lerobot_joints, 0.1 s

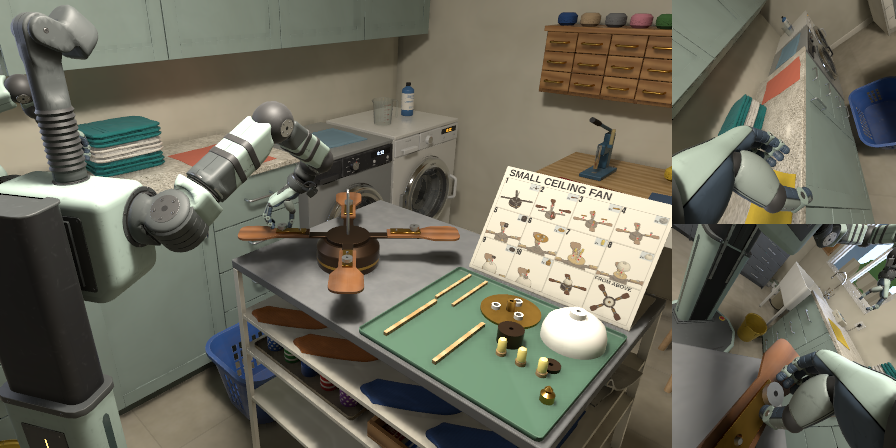R joints 129 23 -7 80 -45 -62 -90, 490 -254 118, 1 -1 -100, -30 95 -1, 35, tips 13 16 104, 18 63 105, 3 63 105, -10 64 102. L joints 170 62 44 123 79 -9 -28, 426 331 282, 0 0 -100, -99 -17 0, 48, tips 13 -9 104, 17 -70 106, 4 -70 105, -10 -71 103. Torso joints 726. Base. Camera -704 -768 712, 87 26 -42, 28 -96 -1
{"right_j1.pos": 129.0, "right_j2.pos": 22.8, "right_j3.pos": -6.9, "right_j4.pos": 80.2, "right_j5.pos": -45.4, "right_j6.pos": -61.6, "right_j7.pos": -90.3, "right_grip.pos": 43, "right_thumb_x.pos": 12.9, "right_thumb_y.pos": 16.0, "right_thumb_z.pos": 104.4, "right_index_x.pos": 17.8, "right_index_y.pos": 63.0, "right_index_z.pos": 105.5, "right_middle_x.pos": 3.4, "right_middle_y.pos": 63.4, "right_middle_z.pos": 105.3, "right_ring_x.pos": -10.2, "right_ring_y.pos": 63.7, "right_ring_z.pos": 102.3, "left_j1.pos": 170.1, "left_j2.pos": 61.9, "left_j3.pos": 43.6, "left_j4.pos": 123.0, "left_j5.pos": 78.7, "left_j6.pos": -8.6, "left_j7.pos": -28.3, "left_grip.pos": 60, "left_thumb_x.pos": 12.7, "left_thumb_y.pos": -9.1, "left_thumb_z.pos": 104.3, "left_index_x.pos": 17.3, "left_index_y.pos": -69.9, "left_index_z.pos": 105.6, "left_middle_x.pos": 3.5, "left_middle_y.pos": -69.5, "left_middle_z.pos": 105.2, "left_ring_x.pos": -10.5, "left_ring_y.pos": -70.6, "left_ring_z.pos": 102.6, "t1.pos": 726.4, "forward.pos": 0.0, "left.pos": 0.0, "turn_left.pos": 0.0}

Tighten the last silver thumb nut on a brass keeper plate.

{"right_j1.pos": 121.0, "right_j2.pos": 20.8, "right_j3.pos": -1.1, "right_j4.pos": 67.4, "right_j5.pos": -53.0, "right_j6.pos": -80.2, "right_j7.pos": -99.9, "right_grip.pos": 37, "right_thumb_x.pos": 11.9, "right_thumb_y.pos": 16.0, "right_thumb_z.pos": 104.4, "right_index_x.pos": 17.8, "right_index_y.pos": 62.0, "right_index_z.pos": 105.5, "right_middle_x.pos": 3.4, "right_middle_y.pos": 62.4, "right_middle_z.pos": 105.3, "right_ring_x.pos": -10.2, "right_ring_y.pos": 63.3, "right_ring_z.pos": 102.2, "left_j1.pos": 170.2, "left_j2.pos": 62.0, "left_j3.pos": 43.6, "left_j4.pos": 123.1, "left_j5.pos": 78.8, "left_j6.pos": -8.7, "left_j7.pos": -28.3, "left_grip.pos": 60, "left_thumb_x.pos": 12.6, "left_thumb_y.pos": -8.8, "left_thumb_z.pos": 104.1, "left_index_x.pos": 17.9, "left_index_y.pos": -70.3, "left_index_z.pos": 104.8, "left_middle_x.pos": 3.3, "left_middle_y.pos": -70.0, "left_middle_z.pos": 105.7, "left_ring_x.pos": -10.4, "left_ring_y.pos": -70.7, "left_ring_z.pos": 102.6, "t1.pos": 726.4, "forward.pos": 0.0, "left.pos": 0.0, "turn_left.pos": 0.0}
